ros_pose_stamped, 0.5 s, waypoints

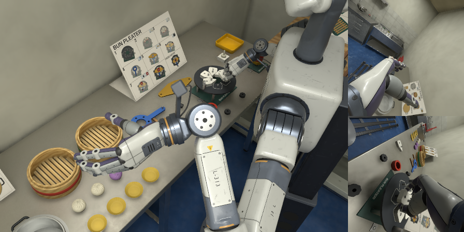R 310 -472 111, 51 -20 -84, 36 93 0, 24, tips 14 20 124, 14 72 125, 6 45 63, -10 44 56, -22 42 51. L 439 474 667, 97 -4 -22, -3 -100 4, 96, tips 15 12 123, 21 -106 124, 4 -106 125, -13 -107 122, -28 -104 102. Base. Camera 158 839 1220, 20 -64 -74, -94 -35 4
right_pose: {position: {x: 0.3100, y: -0.4724, z: 0.1109}, orientation: {x: 0.177, y: 0.942, z: -0.052, w: 0.279}}
right_gripper: {position: 0.0236}
right_thumb: {thumb_x: 0.0143, thumb_y: 0.0198, thumb_z: 0.1240}
right_index: {index_x: 0.0141, index_y: 0.0720, index_z: 0.1251}
right_middle: {middle_x: 0.0063, middle_y: 0.0447, middle_z: 0.0627}
right_ring: {ring_x: -0.0101, ring_y: 0.0435, ring_z: 0.0557}
right_little: {little_x: -0.0221, little_y: 0.0421, little_z: 0.0507}
left_pose: {position: {x: 0.4386, y: 0.4737, z: 0.6665}, orientation: {x: 0.781, y: 0.002, z: 0.624, w: 0.025}}
left_gripper: {position: 0.0960}
left_thumb: {thumb_x: 0.0150, thumb_y: 0.0120, thumb_z: 0.1231}
left_index: {index_x: 0.0211, index_y: -0.1056, index_z: 0.1242}
left_middle: {middle_x: 0.0040, middle_y: -0.1062, middle_z: 0.1253}
left_ring: {ring_x: -0.0126, ring_y: -0.1069, ring_z: 0.1215}
left_little: {little_x: -0.0282, little_y: -0.1044, little_z: 0.1022}
base: {forward: 0.0000, left: 0.0000, turn_left: 0.000}

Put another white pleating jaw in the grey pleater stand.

right_pose: {position: {x: 0.3087, y: -0.4722, z: 0.1030}, orientation: {x: 0.184, y: 0.941, z: -0.059, w: 0.277}}
right_gripper: {position: 0.0089}
right_thumb: {thumb_x: 0.0161, thumb_y: 0.0484, thumb_z: 0.1154}
right_index: {index_x: 0.0185, index_y: 0.0440, index_z: 0.1162}
right_middle: {middle_x: 0.0063, middle_y: 0.0443, middle_z: 0.0633}
right_ring: {ring_x: -0.0104, ring_y: 0.0429, ring_z: 0.0559}
right_little: {little_x: -0.0216, little_y: 0.0417, little_z: 0.0510}
left_pose: {position: {x: 0.4382, y: 0.4740, z: 0.6666}, orientation: {x: 0.781, y: 0.002, z: 0.624, w: 0.025}}
base: {forward: 0.0001, left: 0.0001, turn_left: 0.000}
